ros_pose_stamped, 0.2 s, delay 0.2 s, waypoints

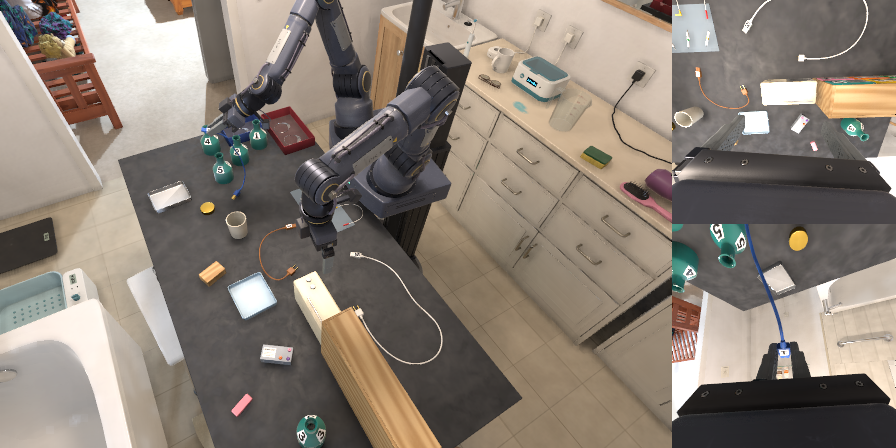R 572 -116 311, 77 -22 -60, 27 96 0, 17. L 435 431 330, 0 0 -100, 0 100 0, 110. Base. Camera 629 930 1093, -27 -56 -78, -92 39 4
right_pose: {position: {x: 0.5722, y: -0.1160, z: 0.3108}, orientation: {x: 0.124, y: 0.885, z: -0.062, w: 0.445}}
right_gripper: {position: 0.0172}
left_pose: {position: {x: 0.4347, y: 0.4314, z: 0.3298}, orientation: {x: 0.000, y: -1.000, z: 0.001, w: 0.001}}
left_gripper: {position: 0.1100}
base: {forward: 0.0000, left: 0.0000, turn_left: 0.000}

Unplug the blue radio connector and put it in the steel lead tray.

right_pose: {position: {x: 0.6321, y: -0.1383, z: 0.2344}, orientation: {x: 0.123, y: 0.911, z: -0.053, w: 0.390}}
right_gripper: {position: 0.0000}
left_pose: {position: {x: 0.4344, y: 0.4308, z: 0.3301}, orientation: {x: 0.000, y: -1.000, z: 0.000, w: 0.000}}
base: {forward: 0.0003, left: -0.0005, turn_left: 0.000}
